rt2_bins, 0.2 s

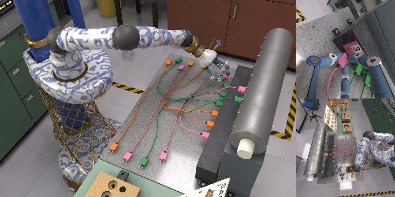R 540 520 853, 73 35 -59, 61 -71 34, 19, tips 0 -19 146, 11 6 143, -19 10 146. Base. Camera 1103 -331 1754, -55 40 -73, 64 77 -6

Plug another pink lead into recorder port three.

0 132 130 128 128 130 128 248 128 128 128 128 128 128 129 129 128 128 128 128
